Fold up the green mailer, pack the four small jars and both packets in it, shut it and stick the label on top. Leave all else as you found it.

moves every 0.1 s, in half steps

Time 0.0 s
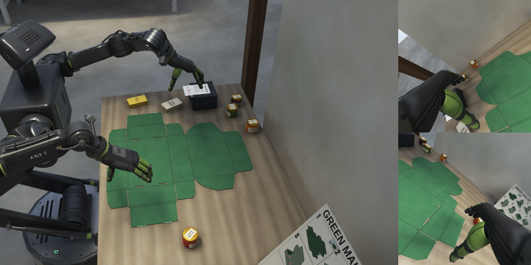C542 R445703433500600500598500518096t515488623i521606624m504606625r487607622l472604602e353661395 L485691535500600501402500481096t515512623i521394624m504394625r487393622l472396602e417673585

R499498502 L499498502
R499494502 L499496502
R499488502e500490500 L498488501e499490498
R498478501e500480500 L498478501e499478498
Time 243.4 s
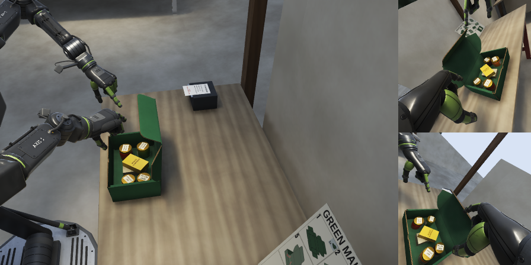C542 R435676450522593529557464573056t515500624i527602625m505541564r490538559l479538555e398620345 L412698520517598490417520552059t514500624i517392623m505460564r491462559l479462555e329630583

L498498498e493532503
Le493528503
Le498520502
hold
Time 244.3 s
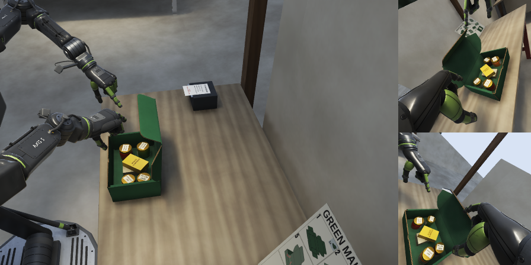C542 R435676450522593529557464573056t515500624i527602625m505541564r490538559l479538555e398620345 L412698520517598490417520552059t514500624i517392623m505460564r491462559l479462555e327636583

Re502528492
Re502538490
Re502540490
R498498500e502538490
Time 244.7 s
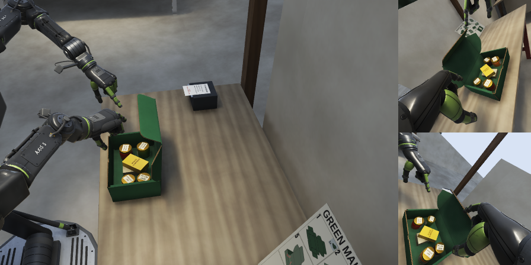C542 R435676449521593529557464573056t515500624i527602625m505541564r490538559l479538555e399627343 L412698520517598490417520552059t514500624i517392623m505460564r491462559l479462555e327637583

Re503542495
Re502542492
hold
hold
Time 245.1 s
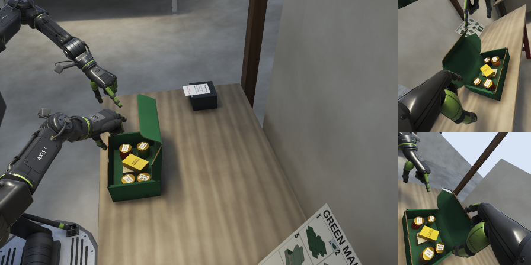C542 R435676449522593529557464573056t515500624i527602625m505541564r490538559l479538555e399634342 L412698520517598490417520552059t514500624i517392623m505460564r491462559l479462555e327636583

hold
hold
R541494490504492501500 L538478506498506502500
R582492481508486500500 L576460510495510503500
R595496475510486502500 L588456511494510501500
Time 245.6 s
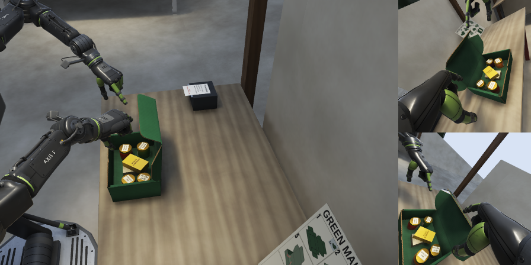C542 R444675448520592533553462575056t515500624i527602625m505541564r490538559l479538555e398633341 L420695521515598487419520555059t515500624i517392623m505460564r491462559l479462555e334634582

R589502478505488503500e512496513 L578462510490508498500
R578504482503486503500e519522518 L567466510489506496500
R566510487505482505500e524556521 L563470509491506494500
R562516489507480506500e525574528 L566474508491506496500
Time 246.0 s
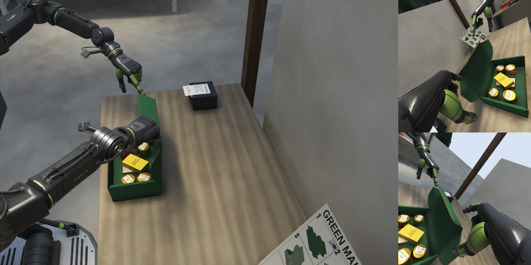C542 R462677444512592538547461579056t515500624i527602625m505541564r490538559l479538555e402637345 L437688523516597480422525558059t515500624i517392623m505460564r491462559l479462555e344634579

R558522488509476508500e529572539 L572480507486510497500
R551530490508470510500 L579492505482516498500
R539538498512468511500 L570502499480522498500
R527552506514470511500 L553512491478526497500
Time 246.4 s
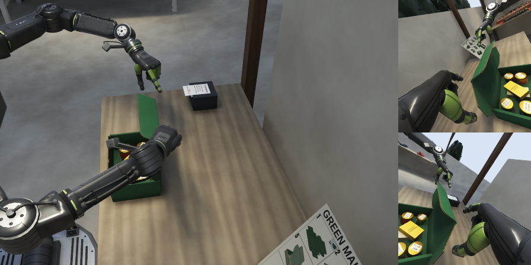C542 R473684442496589545533458585056t515500624i527602625m505541564r490538559l479538555e409652355 L453686524514593466430533563059t515500624i517392623m505460564r491462559l479462555e359642573

R505562513514474511500 L534522485478528495500
R484566519514480511500 L517532479480530496500e558564449
R479550514511488506500 L502542470482530498500e549566445
R489520506 L492550461484528499500e547566443
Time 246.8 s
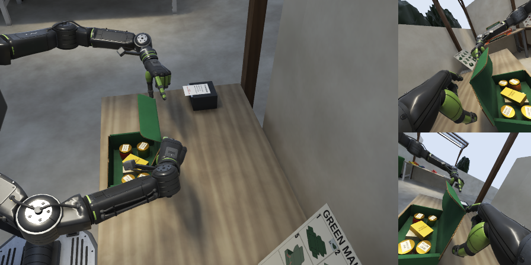C542 R471697446482583552523452584056t515500624i527602625m505541564r490538559l479538555e411662365 L458693519506586450446545571059t515500624i517392623m505460564r491462559l479462555e371655563

R496500501500500500500 L491538467490520500500e530548453
L493518484
hold
hold
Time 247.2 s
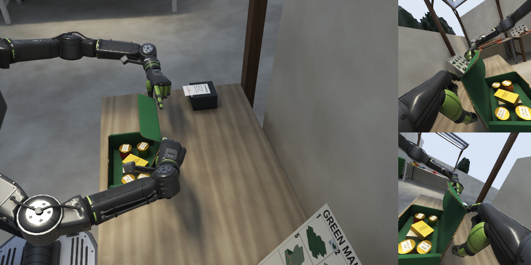C542 R471698446482583553523452584056t515500624i527602625m505541564r490538559l479538555e411663366 L457698514501584445452548573059t515500624i517392623m505460564r491462559l479462555e374661558

hold
R496498499 L496496499
R481498504501506504500 L480498490502506500500
R462498506502510509500 L463498482502512502500e486510507
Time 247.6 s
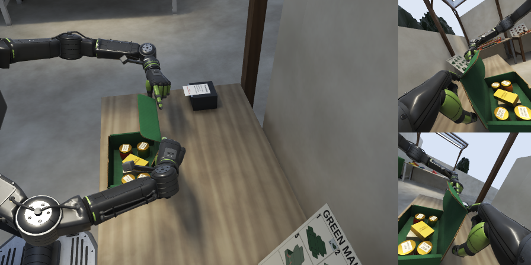C542 R471698446482583553524452584056t515500624i527602625m505541564r490538559l479538555e411663364 L457698514501584446452548574059t515500624i517392623m505460564r491462559l479462555e373661558

R456500503507510508500 L459498481498504502500e474522515
R459502501509510504500t501500500 L463500484492494498500t501500500i499498499e462524525
R463502502512508503500t502500500 L464502486488492497500t502500500i498498499e458520526
R462504504512508503500t503500501 L465504484488490497500
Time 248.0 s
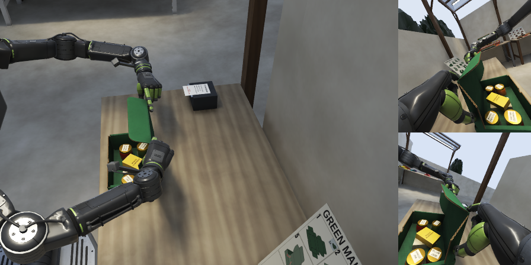C542 R461698448483579559533448579057t514500624i527602625m505541564r490538559l479538555e405666356 L448699510501582442453551572060t514500624i516392623m505460564r491462559l479462555e365665564

R463506512514514503500t503501501e468534477 L469506475486486499500t503499501i498498499
R463508521517516506500t504502501e465546484 L473508466484486501500t504496501
R469506530515506505500t504504501e480544506 L482506459485496503500t505495502e488538489
R478504534511494504500t504505500 L493504458487506503500
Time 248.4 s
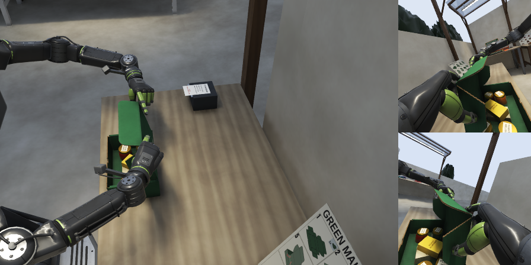C542 R454700452486572568540441570058t516498625i527602625m505541564r490538559l479538555e399673352 L443700503505575434447558562062t517502625i514390622m505460564r491462559l479462555e358671566

R486504528507492506500t503507500m500499500 L499504467491508502500t502495501
R490502520t499509499m500499501 L498502479t497496501
R491498512502498500500t497510500m500499503 L497498487498502500500t495496500m500500502
Rt495510500m501499504 L495498493m501500503
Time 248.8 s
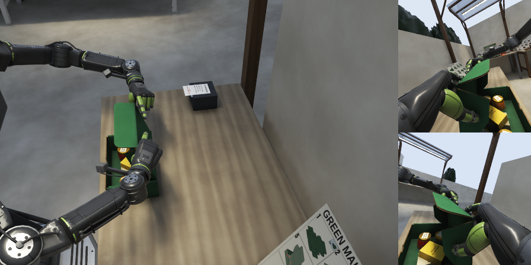C542 R453701456481569570540440570054t516502624i527602625m505540563r490538559l479538555e399676355 L443701499501573431449560562063t518503625i514390622m505460563r491462559l479462555e360674564

Rt494507500 Lt495496500
Rt495507501m501500502
Rt498509501m500501500
hold
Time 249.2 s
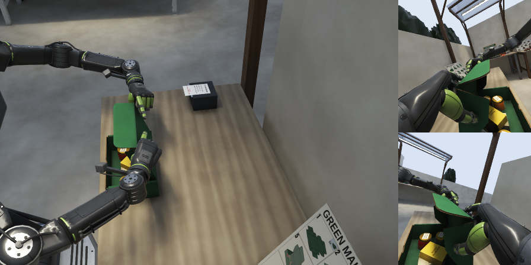C542 R452700456481569570540440570051t513505625i527602625m506540566r490538559l479538555e399676355 L442701499501572431449560562063t515503625i514390622m506460565r491462559l479462555e360674564

hold
hold
R482504490508498490500 L481504484504512489500
R463514482514496481500 L465510474508522479500
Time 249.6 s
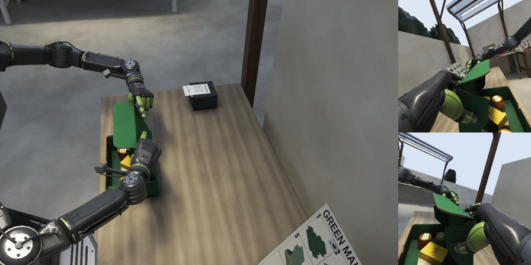C542 R451701456483568571537437569049t513507625i527602625m506541566r490538559l479538555e398678355 L441701498501573432453560564063t515502625i514390622m506460565r491462559l479462555e360674563

R457522481516492475500t504488499m500499497e456552497 L458518475506520473500
R462526486514484474500t507485498m499499496e466552513 L460522485502516470500m499500498
R467528491511480478500t509484498e482538519 L464528494502516474500m498500496
R473528490510480482500t507492499m499499497e492526519 L469530500501514478500
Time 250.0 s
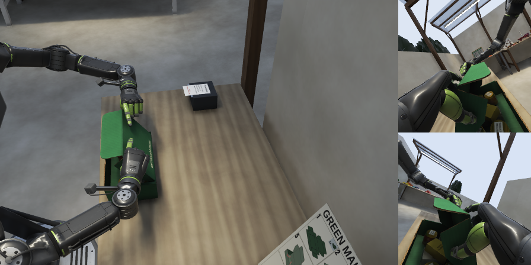C542 R443706453487564576518426565063t519493623i527602625m505540562r490538559l479538555e390687355 L433706495507575434474565571062t512502625i514390622m505460564r491462559l479462555e356678563

R478528487508478483500t502500500m500499499 L473530502501514478500t502497501m499500497
R483528486506478483500t494507501m501499502 L474528505502514480500t503497501m500501500
R486522491505480487500t489509501m501500503 L481524504501512484500t503498501m502501502
R491514494500486490500t491509500 L485518503502508490500t503498500m502501504
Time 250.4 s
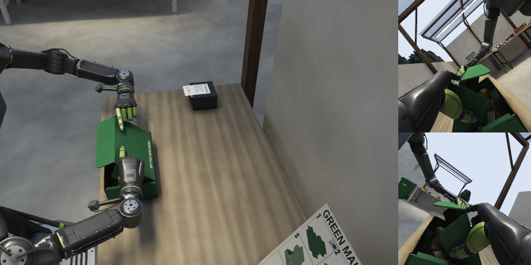C542 R439712450482562577499422562061t516495624i527602625m505539563r490538559l479538555e390690359 L429712496511574434491567574061t514501625i514390622m505460562r491462559l479462555e353681563

R497498497487500493500t493510500m500501501 L487508503507494497500t503498500m502500505
R500484500477514495500t497510500 L487500503513482505500m501500505
R498476500473520494500t500511501 L483494503514476509500e466472534
R498478500473522492500t504511502 L483494503514472509500
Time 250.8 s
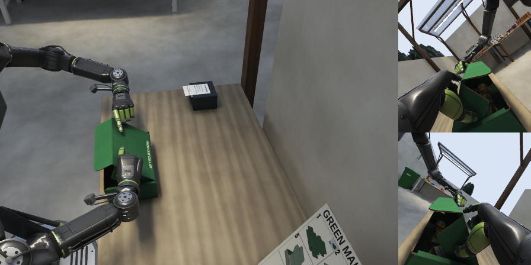C542 R439711450490573568500432573053t510503624i527602625m506540564r490538559l479538555e390685353 L426713497516580442483560578060t517500625i514390622m507460567r491462559l479462555e348678568

R500478500473522492500t506509502 L487492505515472507500t499499500m498500496
R500478500473520494500t506503501 L489494506515474507500
R502478500473520494500t505495500e520438474 L489494506515474507500m498500495
R498478500475522495500t503487499 L487492505513474507500m499499496
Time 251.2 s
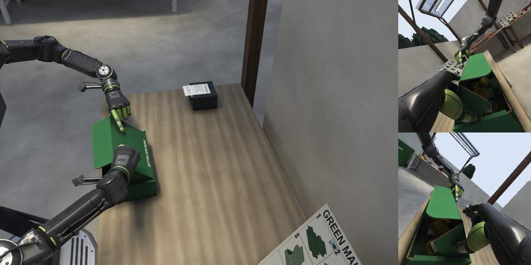C542 R441707449503586551509449585049t516507625i527602625m506540564r490538559l479538555e393674346 L424712499521587455463549579059t516499625i514390622m505460563r491462559l479462555e342671574

R480470488482522498500t502487499 L491492504507484504500m500499498
R462466476490524500500t498493499 L496496501m501500501
R456464468494524501500t497501500 Lm502500505
R454466474491522502500t497504500
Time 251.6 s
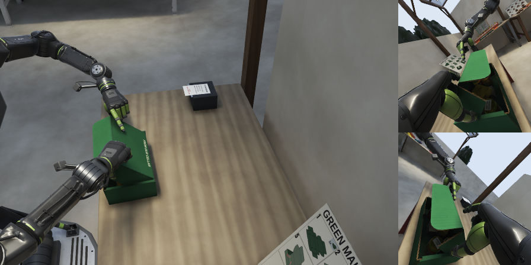C542 R436702445511590542522457587060t517496624i527602625m506540564r490538559l479538555e390661337 L423711500523589460457546577059t516499625i514390622m505459561r491462559l479462555e340668575

R447478497482518508500 Lm502500505
R442492520473514511500t500502500 Lm501500504
R442498531469512512500 Lm500501503
R444498531469514512500 Lm498501501
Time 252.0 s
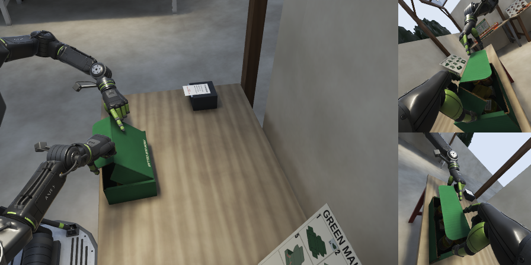C542 R423698446509597523536475590056t515500624i527602625m506540564r490538559l479538555e393660340 L423711500523589460457546577059t516499625i514390622m507460566r491462559l479462555e340668575

R447498528471512510500 Lm498501498
R454498523476510509500 Lm498500496
R466496513482508506500 Lm498500495
R480498506489504504500 Lm499499496
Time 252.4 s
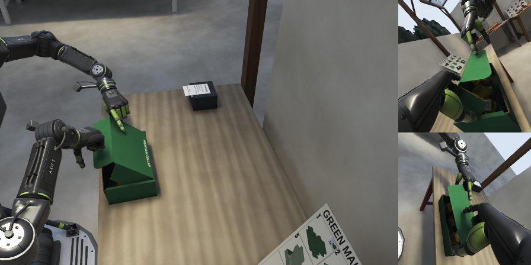C542 R413698451504600505544494589056t515500624i527602625m506540564r490538559l479538555e403662351 L423712500523589460457546578059t516499625i514390622m504460563r491462559l479462555e341668575

R491498502 Lm501499498
Lm502499500
Lm502499503
Lm502500505
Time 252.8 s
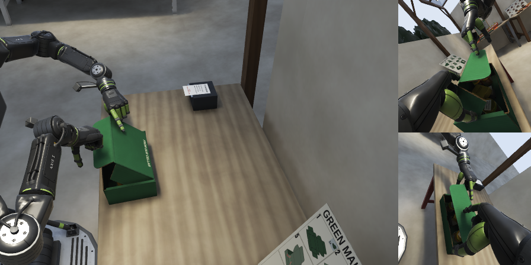C542 R412698451503600503545496589056t515500624i527602625m506540564r490538559l479538555e404662353 L423712500523589460457546578059t516499625i514390622m505459561r491462559l479462555e340668575

R498500498500498500500 L495498497500498500500
R499504494495492503500 L477500491500494500500m500500504
R500512490493486505500 L461500483502490500500m499501503
R498528491505492497500 L468498485502492498500m498501501
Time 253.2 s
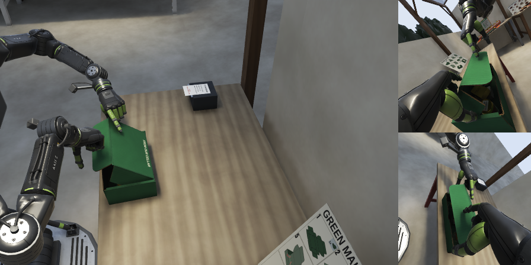C542 R412700451501600500539499592056t515500624i527602625m506540564r490538559l479538555e404661352 L419712499524589461453546576059t516499625i514390622m506459566r491462559l479462555e337666577

R495544495518504492500 L486498491m498501498
R491552496524508491500 L493500494502500500500m498501496
R493550496527510489500 L495500497503500503500m499500495
R497544497525510489500 L496498499505500503500m500499496
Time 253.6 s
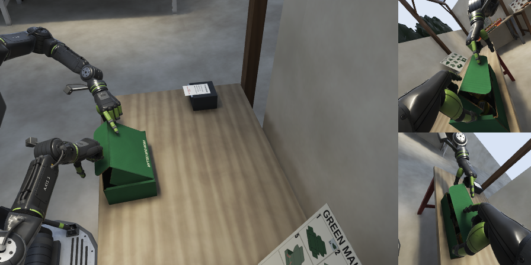C542 R411709450507599514542485589056t515500624i527603625m506540564r490538559l479538555e394669345 L417712497525589462453545576059t516499625i514390622m504461564r491462559l479462555e337665578

R498538500523510489500 L494500501505500503500m501499500
R502534502521510488500 L494502501507500504500m501500502
R502534502521510488500 L492502498509500506500
R502534500521510488500 L493500496507500506500m501500503
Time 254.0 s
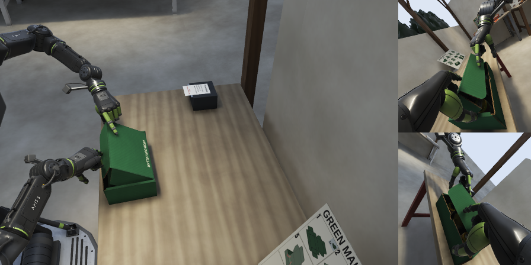C542 R412717451517594530546466582056t515500624i528603625m506540564r490538559l479538555e384677341 L416712498522592467451540578059t516499625i514390622m505460563r491462559l479462555e338663578

R502534500521510488500 L493502496507500506500
R505532503521508488500 L490504498511500506500i499499499m501500501
R507530504521504488500 L490504498511500506500i498499499m500500499e512482503
R510528502521502488500 L491504496511500506500i497498499e514484501
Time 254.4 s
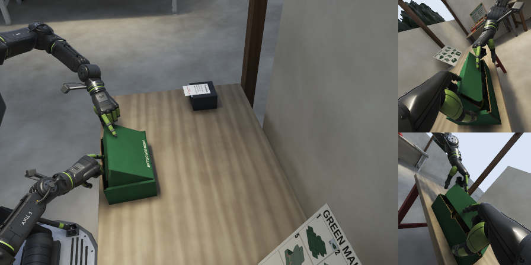C542 R412724452528585545545447572056t515500624i528602625m506540564r490538559l479538555e372686340 L414713498517595474449531580059t516499625i512390621m506460565r491462559l479462555e340660578

R510530502519502490500 L490504498513500507500
R504528501514502493500 L488508497516500510500i499498499
R498526498508502493500 L489510496518500512500i500499499
R498518498 L493510496514500509500i500499500
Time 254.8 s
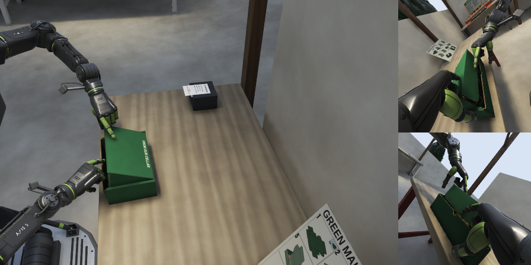C542 R412730453533578554541437566056t515500624i528602625m506540564r490538559l479538555e360695342 L412715497511598484447519583061t516499625i510386619m506460564r491462559l479462555e343659578

R500508498502502498500 L495506497509500506500i500499499
Li500498499
R502500498 Li500499499
Li500499499
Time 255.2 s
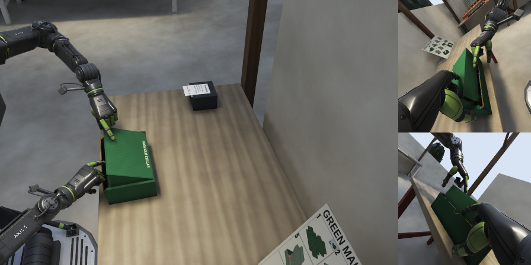C542 R412731453534577554540436566056t515500624i528601625m506540564r490538559l479538555e357696343 L411716498509599488447515583062t516498625i510384618m506460564r491462559l479462555e345659577

Li500498499
R500496498 L500500498502502500500i500498499
R491488494495500503500 L498504498504502501500
R482478488493498505500 L497506497505500503500i500499499
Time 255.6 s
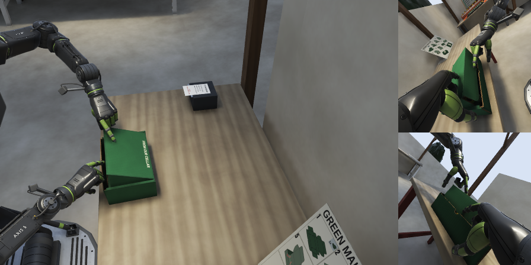C542 R412731453533577554540437566056t515500624i528601625m506540564r490538559l479538555e358695342 L411716497509599489447514584063t516498625i510381616m506460564r491462559l479462555e345659577

R479472485493496505500 L495508497507500504500i500499499
R478472487491494506500 L495508497507500504500i500499499
R492466488484490509500 L495510497507502506500i500499499
R507462485477486511500 L497508497507502506500i500499499
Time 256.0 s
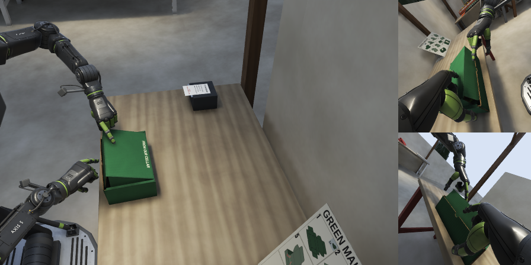C542 R408725450527583548540445573056t515500624i527602625m506540564r490538559l479538555e368684336 L410718497506600493447509584064t516498625i509378614m506460564r491462559l479462555e347659576

R516460483473484513500e586412488 L497508497507500504500i500499499
R518458481473482513500e570418497 L497508497507500504500i500499499
R519464488473480511500e564428506 L495508497507500504500i500499499
R528480496474480509500 L497504497505500503500i500498499
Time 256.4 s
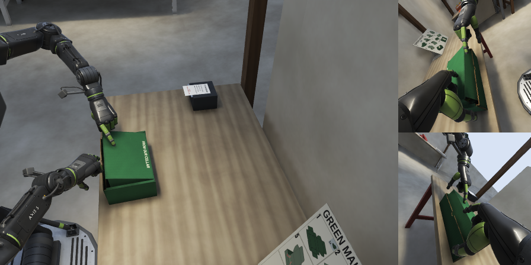C542 R412717446514593533533464587056t515500624i527602625m506540564r490538559l479538555e385667335 L410720497504600497447504584065t516498625i509376612m506460564r491462559l479462555e349659575

R533490499476480507500 Li500498499
R536492502476480507500 L498502500i500499499
R536492502476482505500 L498502500502502502500i500499499
R535492501476482505500 Li500499499
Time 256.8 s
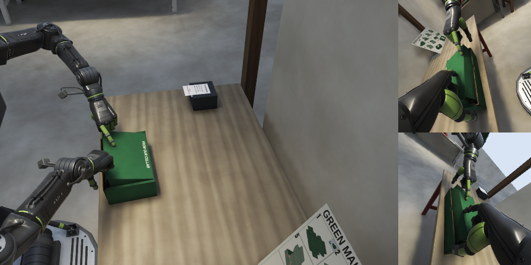C542 R420716445506598517522482596056t515500624i527602625m506540564r490538559l479538555e397657342 L410720497502600498447503585067t516498625i509374610m506460564r491462559l479462555e349659575

R533492501476480505500 L497502497504500501500i500499499
R533492501476480505500 Li500499499
R524500501481486504500 L497502497503500503500i500499499
R508514502489494502500 L497504497i500499499
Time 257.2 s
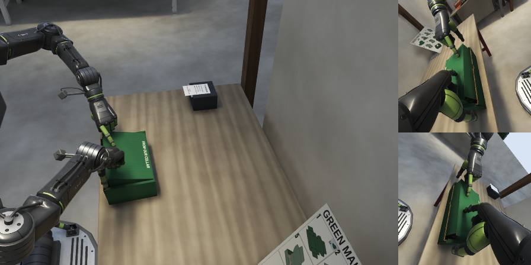C542 R427715445501600501509499600056t515500624i527602625m506540564r490538559l479538555e405653350 L410720497502600500447501585068t516498625i509372609m506460564r491462559l479462555e350660575

R496526499 L498504498503500503500i500499499
R495530497496500499500 L498502498i500498498
R494526499494500501500 L498504498506500501500
R496522501490500500500 L498512500509500504500
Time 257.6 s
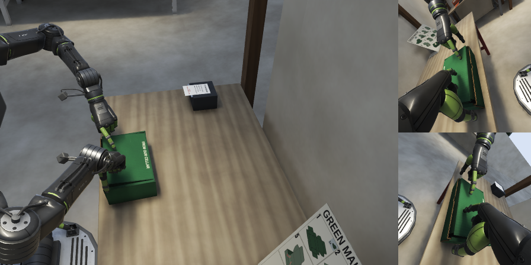C542 R426721445500600497508502600057t515500624i527603625m506540564r490538559l479538555e406655352 L409722497500600502447498585069t516498625i510370607m506460564r491462559l479462555e351660574

R498520502 L498516500507500506500
R498518500496500499500 L498516498
R498498500 L498496500
R498470498 L498464500
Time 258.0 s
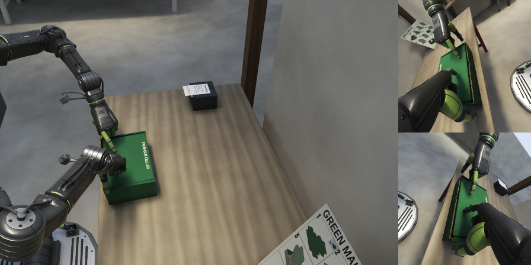C542 R426723445500600494508506600057t515500624i527603625m506540564r490538559l479538555e407656353 L409724497497600505447494584069t516498625i510370607m506460564r491462559l479462555e353661573

R501452488502508498500 L494448509498494498500
R502450470507518497500 L488452526495484495500
R503454458511524498500e464472447 L482456535491476492500
R501454455513526499500e458478448 L480456537490474492500
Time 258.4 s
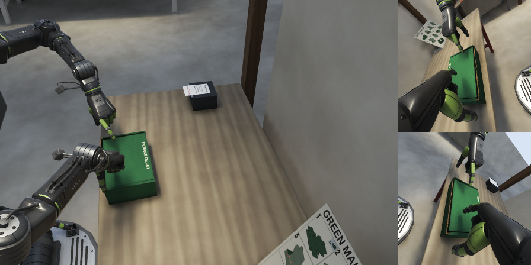C542 R427714439501600499519501598056t515500624i527602625m506540564r490538559l479538555e402651346 L408714501501600502438499578069t516498625i510370607m506460564r491462559l479462555e345656578

R503458458511524498500e457484452 L484460535491476492500
R504464462511522498500 L487464532491478494500
R504472472509516498500 L491474525493484494500
R501484484504510499500 L493484515497490497500
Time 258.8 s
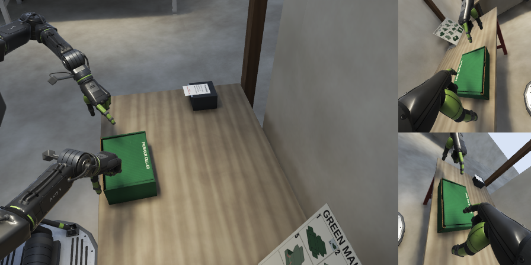C542 R428706432503600506535493594056t515500624i527602625m506540564r490538559l479538555e393648336 L405707508506600496426507567069t516498625i510370607m506460564r491462559l479462555e333652582

R500492492 L496492507
R498496498500502500500 L500496502500498500500
hold
hold
